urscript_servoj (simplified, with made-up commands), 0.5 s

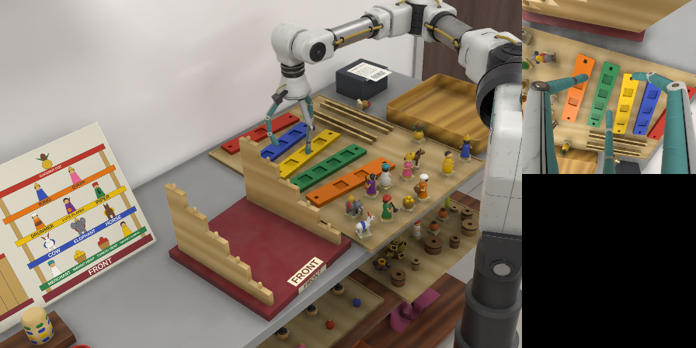R joints 91 60 -88 115 91 -92 100, 529 -289 158, 0 0 -100, 71 -70 0, 98, tips 0 -52 200, 50 29 200, -48 28 200. Torso joints 461. Base. Camera 101 1021 1028, 31 -76 -57, -94 -32 -9
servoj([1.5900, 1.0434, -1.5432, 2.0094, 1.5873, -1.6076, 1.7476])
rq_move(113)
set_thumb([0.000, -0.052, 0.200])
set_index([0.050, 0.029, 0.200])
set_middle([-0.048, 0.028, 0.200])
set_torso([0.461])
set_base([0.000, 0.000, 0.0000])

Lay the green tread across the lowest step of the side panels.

servoj([1.4996, 1.1809, -1.5773, 2.0543, 1.5054, -1.5196, 1.5607])
rq_move(151)
set_thumb([0.000, -0.045, 0.199])
set_index([0.038, 0.022, 0.199])
set_middle([-0.037, 0.022, 0.199])
